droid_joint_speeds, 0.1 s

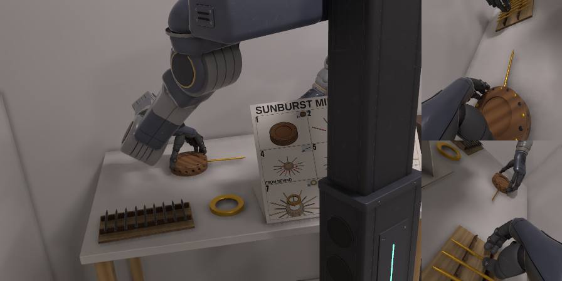R joints 80 72 -111 79 114 -52 -78, 428 -344 860, 0 0 -100, 46 89 0, 11, tips 15 34 125, 24 59 125, 6 59 125, -10 40 66, -21 39 59. L joints 9 49 -50 45 69 -64 -64, 573 11 834, 0 0 -100, -20 98 0, 96, tips 15 20 120, 21 -112 121, 4 -112 123, -13 -106 122, -28 -103 103. Torso joints 647. Base. Camera -626 634 1479, 79 -47 -40, -54 -84 -9

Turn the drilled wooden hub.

[0.00, 0.00, 0.00, 0.00, 0.00, 0.00, 0.00, 0.89, 0.000, 0.000, 0.000, 0.000, 0.000, 0.000, 0.000, 0.000, 0.000, 0.000, 0.000, 0.000, 0.000, 0.000, 0.000, 0.23, -0.30, -0.10, 0.61, -0.58, 0.34, 1.06, 0.00, -0.001, 0.026, -0.018, 0.000, -0.040, -0.028, 0.000, -0.042, -0.029, 0.000, -0.063, -0.041, 0.002, -0.032, -0.025, 0.000, 0.000, 0.000, 0.00]
